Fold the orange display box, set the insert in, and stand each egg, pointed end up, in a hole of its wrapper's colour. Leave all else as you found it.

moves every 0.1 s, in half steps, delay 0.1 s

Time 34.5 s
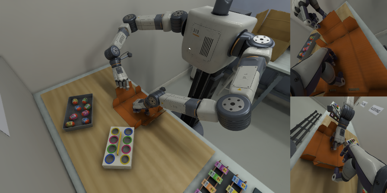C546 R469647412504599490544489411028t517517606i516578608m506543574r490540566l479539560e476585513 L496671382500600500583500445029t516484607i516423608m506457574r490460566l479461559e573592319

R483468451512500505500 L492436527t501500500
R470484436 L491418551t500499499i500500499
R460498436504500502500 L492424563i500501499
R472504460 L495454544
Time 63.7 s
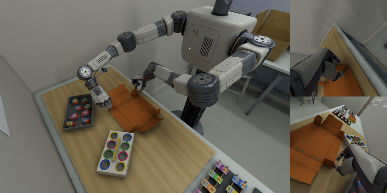C546 R447656380512599502564493423008t515530624i515563625m506543573r490540566l478539559e473594457 L491656419480596483565500424018t515476624i515430625m506457574r490460566l479461559e551584338

L504498502
hold
hold
hold
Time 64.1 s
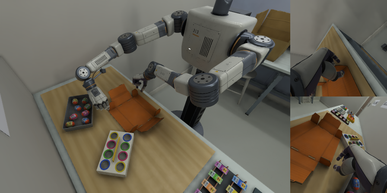C546 R445656379511599500564493423008t515530624i515563625m506543574r490540566l478539559e475594452 L493656420482597484564500424018t515476624i515430625m506457574r490460566l479461560e551583338

hold
Lt500503501i500495501
Lt500514502i500483502
R500500500 Lt500527501i500472500
Lt500531498i500471497
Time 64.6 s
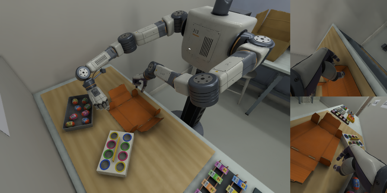C546 R445656379511599500564493423008t515530624i515563625m506543574r490540566l478539559e475594452 L493656420482597484565500424031t515484626i515419627m506457574r490460566l479461560e551583338

Lt501523497i501481496
hold
Lt500504499
hold
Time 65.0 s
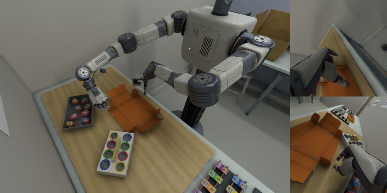C546 R445656379511599500564493423008t515530624i515563625m506543574r490540566l478539559e475594452 L493656420482597484565500424071t515512623i515395624m506457574r490460566l479461560e551583338

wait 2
Rt499495501i499507501
Rt499481502i498522502
Rt499467501i499535500
Rt500464498i500534497
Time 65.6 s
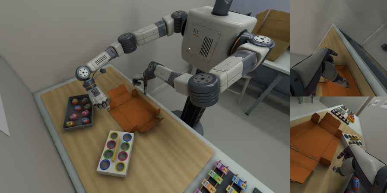C546 R445656379511599500564493423026t514520626i514577628m506543574r490540566l478539559e475594452 L493656420482597484565500424071t515512623i516395624m506457574r490460566l479461560e551583338

Rt501474496i501521496
hold
Ri501503499
hold
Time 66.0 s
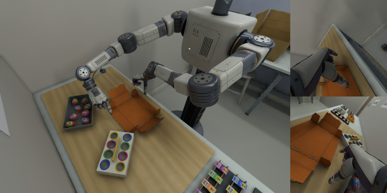C546 R445656379511599500564493423070t515488623i515604624m506543574r490540566l478539559e475594452 L493656420482597484565500424071t515512623i516395624m506457574r490460566l479461560e551583338

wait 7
R502504496t500509502i500496501 L504504498t500496501i499507502
R504506492t500516501i500488501 L506506496t500489501i499518496
R505508488t500516499i500488501 L508508494t500488501i500517496
R505508488t500512495i500492499 L508508494t500488499i500513490
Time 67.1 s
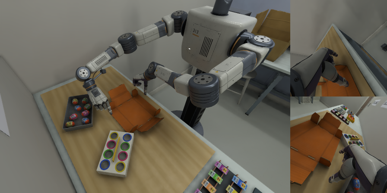C546 R445657378511599500564493423060t515495624i515598626m506543574r490540566l478539559e475594451 L493657419482597484565500424063t515507624i515403625m506457574r490460566l479461560e552584337

R505508490500498500500t500510488i500492490 L510508493t500490494i501512486
R506508492t501511485i500490485 L510508493t500488486i501508490e506502494
R505508490t500506490i501490483 L508508494t501489484i501504493e506502494
R505508490t500505493i500498493 L508508494500498500500t501492491i500499500e506504494
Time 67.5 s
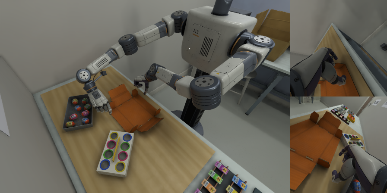C546 R446658376511599501564493424036t516512614i516582618m506543574r490540566l478539559e476594448 L495658418482597484565500424037t516491619i516422610m506457574r490460566l479461560e553585336

R505508490i500497496 L508510494t499498501i500504498m500500499r500500499l500500499e506506494
R505508490t500502499i500499501 L508508494t499500500i500501499m500500501r499500500l500499500
R503508490t500501499i500497498 L508508496t499499498i500501499m499500500l500499500
R504508492t500504499i500498500m500500499l501500499 L508508496t501493495i501504499m500500498r500499498l500500498
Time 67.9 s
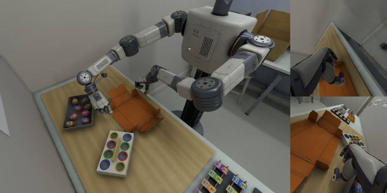C546 R447660373511599501564493424029t516517607i516577609m506543574r490540566l478539559e478595446 L497660416482597484565500424029t515485612i516425608m506457574r490460565l479461559e554586335

R504510494t501508498i501495499m500500497r500500497l501500497 L506510496t500501501i500501500m500500499r500500501l500501500
R502512496t500499500i500500499m500500501r500500501l501500500 L502510498t500498500i500504499m500500499r500500499l500500499
R502512498m500500501r500500501l500500501 L500510498t500502498i499497500m500500502r500500501l500500501
R500510500 L500512500r500500501
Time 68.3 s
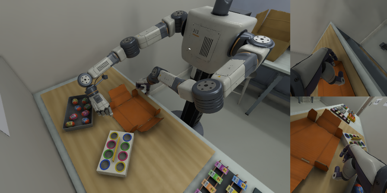C546 R448662372511599501564493424022t516522606i516574608m506543572r490540564l479539558e479596443 L498662416482597484565500424026t516483609i516426607m506457573r490460565l479461559e555587334

R500510502t500498500i500501500 L500512500m500500501
R500510500 L500512500
R500512500 L498510498
R502510500 L498510498
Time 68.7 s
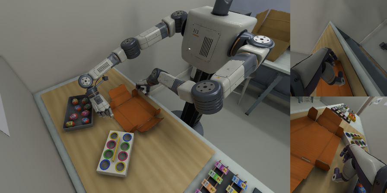C546 R448664372511599501564493424028t516517607i516576607m506543574r490540566l479539559e480597441 L498664416482597484565500424028t516483606i516424607m506457574r490460566l478461559e556589334

R500506500 L500508500
hold
R500500500 L500500500
hold
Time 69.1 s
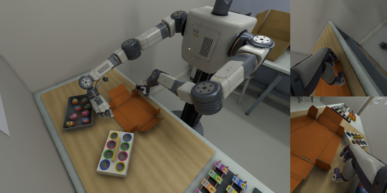C546 R448666372511599501564493424028t516517607i516576607m506543574r490540566l479539559e481597440 L498666416482597484565500424028t516483606i516424607m506457574r490460566l478461559e556590335

hold
R506498506 L492498492
R517496513e471500558 L483494483
R521490519 L479490481
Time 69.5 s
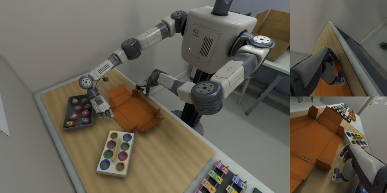C546 R449665372511599501564493424028t516517607i516576607m506543574r490540566l479539559e480598442 L497665415482597484565500424028t516483606i516424607m506457574r490460566l478461559e556590334

R521484519 L481484483
R523480519 L481480481
R525480519t502500500 L475478475
R529482524t504500500 L470480472e498466494
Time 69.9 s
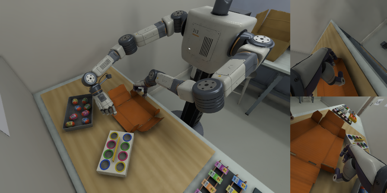C546 R453662376511599500564493424027t513518606i516576607m506543574r490540566l479539559e475597455 L493663412482597484565500424028t516483606i516424607m506457574r490460566l478461559e555585333

R530484526500500498500 L468484472i499500501e496470498
R521492521t507499500 L477490479e498484500
Rt507499500 Le500496500
Rt503499500
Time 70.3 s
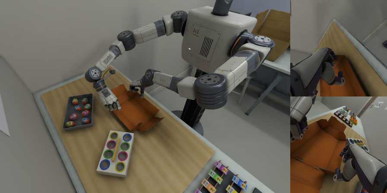C546 R458658380511599501565493424027t515518606i516576607m506543574r490540566l479539559e472595465 L488659407481597484565500424028t516483606i516424608m506457574r490460566l478461559e555580333

Rt499500500
Rt498500500
Rt498500500
L500500502
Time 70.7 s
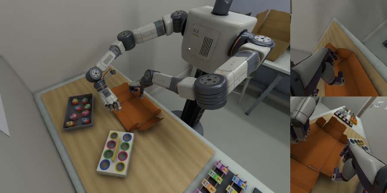C546 R458659380512599500565493424027t517517606i516576607m506543574r490540566l479539559e472595465 L488659407482597484565500424028t516483606i516424608m506457574r490460566l478461559e555580333

R498500500 L500500502
hold
hold
hold
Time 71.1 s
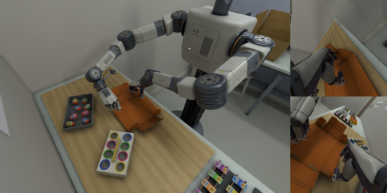C546 R458659380512599500565493424028t516517606i516576607m506543574r490540566l479539559e472595465 L488659407482597484565500424028t516483606i516424608m506457574r490460566l478461559e555580333

R491474523496524506500t501505500i501495500 L513478483518486491500t502490500i501505500
R485450545493548510500e483466625 L526460464531474482500
R500444568488550509500i500495500e491460649 L541456448531474482500t501496500i501505500e562476436
R527456581488536505500t500502500i500495500e506466640 L557464439525482489500i501505500e574478432
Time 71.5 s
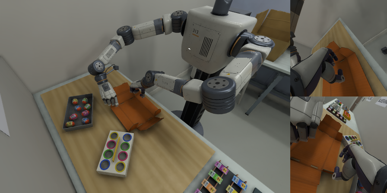C546 R456653386506600495548493412021t517521606i517572607m506543574r490540566l479539559e470592477 L492654403491599496574504432017t517475607i517428608m506457574r490460566l478461559e559579328

R551474593492520502500i500495500e520474633 L572478422516490497500i500505500e594484426
R568486600496508498500e529478627 L581490411510496501500t499502500e610486430
R578494604496500496500t500501499i500497499r500500499e539480618 L585494409506500504500t499499499i500504499r500500499e616482435
R580500604496498496500t500504500i500499500r500499500 L583496413506500506500t500496500i500501500r500499500e617476447
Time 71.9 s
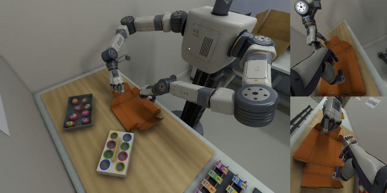C546 R467648405504599489536489407017t517523606i517567607m506543574r490540566l479539559e474586506 L507650387492599506578510438017t517477606i517433608m506457574r490460566l478461559e578576313

R573522588496498498500t500502500r500499500 L572510428504500506500t500497500i500503499r500500499e598484464
R562546565496500498500t500503499i500496499m500500499r500500499l500500499 L555526445504500504500t501497500i500499500r500500501e575500478
R544562530t501502500i500500501m500500501r500501500l501500500 L526542470i500502499r500500499e534518492
R532564500498500496500t500503499i500497499m500501500r500501500l500500499 L504552492502500500500i500499500r500500501
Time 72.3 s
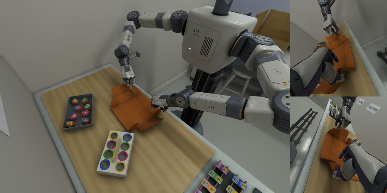C546 R481653422505599486536485408013t517526606i518565607m506543573r490540565l479539559e482583524 L520653373488599510577516439013t517473606i517434607m506457574r490460566l478461559e599573305

R528544472t501501501i500502501m500500501r500500501l500500501 L489544513
R534524458498498498500 L481530525502500502500
R539504448492498498500t500499501 L474514534504500508500
R541500446488500497500 L472510540507500512500
